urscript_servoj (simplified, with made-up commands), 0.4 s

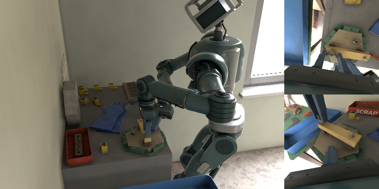R joints 63 -11 -99 99 -154 44 -134, 247 310 39, 13 83 -54, 99 -14 1, 0. L joints 81 109 -80 134 -87 89 -126, 246 417 95, 0 0 -100, 47 -88 0, 37. Torso joints 416. Base. Camera -42 1309 716, 29 -85 -44, -95 -32 -1
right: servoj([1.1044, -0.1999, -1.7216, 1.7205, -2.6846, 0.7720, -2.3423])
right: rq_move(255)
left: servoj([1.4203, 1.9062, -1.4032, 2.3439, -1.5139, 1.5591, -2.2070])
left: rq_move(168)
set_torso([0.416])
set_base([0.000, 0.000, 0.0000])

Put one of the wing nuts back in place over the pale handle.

right: servoj([1.1050, -0.2036, -1.7281, 1.7089, -2.6741, 0.7735, -2.3456])
left: servoj([1.4134, 1.9024, -1.3988, 2.3425, -1.5150, 1.5566, -2.3180])
left: rq_move(255)
set_base([0.000, 0.000, -0.0002])
